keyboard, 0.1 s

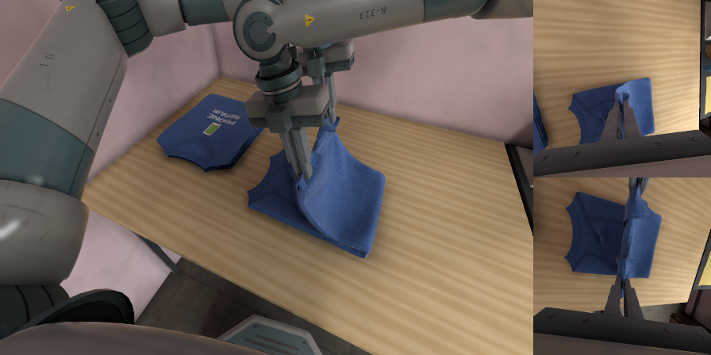R 74 343 303, 29 95 -14, 86 -32 -40, 7. L 157 343 484, 30 95 -14, 86 -33 -40, 8. Base. Head 15 50. Camera 527, 0 77 64, 100 0 0

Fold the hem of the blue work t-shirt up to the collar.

R> a7 f11 w3 x1 L> a7 f11 w3 x2
